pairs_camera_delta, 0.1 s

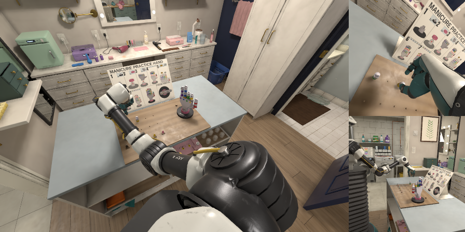R -280 -32 761, -1 69 73, -29 -70 65, 16, tips 15 25 124, 15 69 125, 6 43 74, -10 40 66, -22 40 59. Base. Head -48 46. Camera 677, 2 -68 -73

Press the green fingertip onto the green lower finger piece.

position x=-44 y=+32 z=+12 rotation rx=+0.0 ry=-4.2 rz=-4.2 grip=+1 thumb thumb_x=+0 thumb_y=+0 thumb_z=+0 index index_x=+0 index_y=-1 index_z=+0 middle middle_x=+0 middle_y=+0 middle_z=+0 ring ring_x=+0 ring_y=+0 ring_z=-1 little little_x=+0 little_y=+0 little_z=+0 | base forward=+0 left=+0 turn_left=+0.0 | head pan=+0.2 tilt=+0.0
